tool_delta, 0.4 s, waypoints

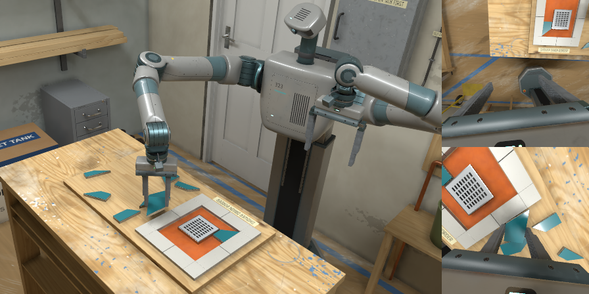R -144 907 1180, 0 100 1, -100 0 -5, 56. L 376 646 1129, 0 100 0, -83 0 55, 128. Camera 974, 4 50 87, 100 -8 0

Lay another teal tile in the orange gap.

R613425505500500441493 L500499500500500500500
